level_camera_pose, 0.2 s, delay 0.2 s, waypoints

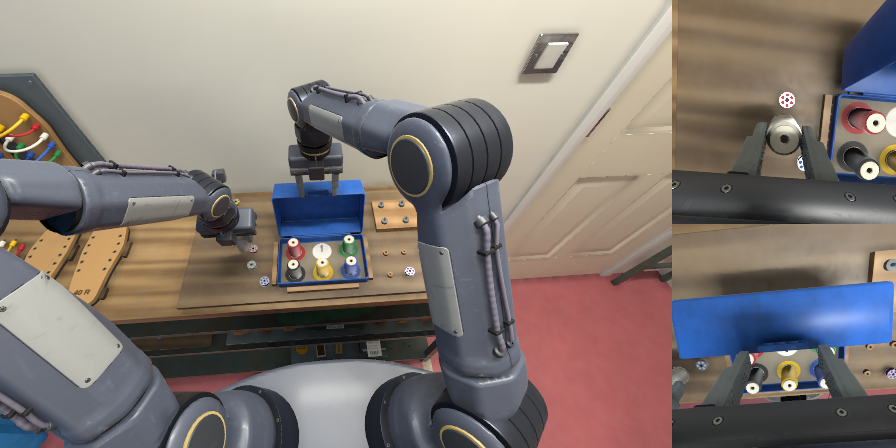R -42 521 485, 0 100 0, 100 0 7, 66. L -228 591 397, -2 97 26, 100 0 7, 32. Base. Head -4 53. Camera 716, 0 80 59, 100 0 0
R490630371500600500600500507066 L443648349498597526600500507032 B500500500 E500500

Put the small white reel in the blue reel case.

R493614372500600500600500507026 L463647352498597526600500507000 B500501500 E501500
